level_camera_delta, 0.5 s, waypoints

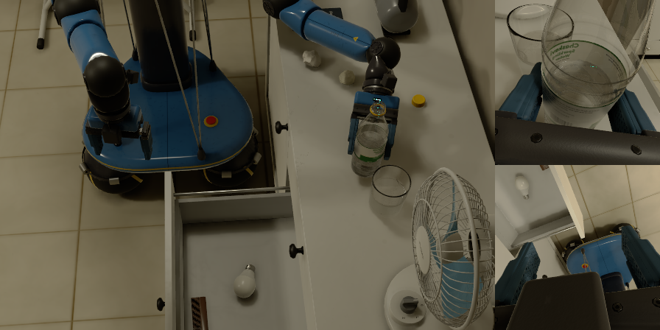R -266 1199 881, 0 100 0, -99 0 12, 94. L 252 1246 908, -18 37 -91, -98 0 19, 66. Camera 2143, -1 82 57, 100 1 0

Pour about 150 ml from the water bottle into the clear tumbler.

R500501501 L500502500500500501490
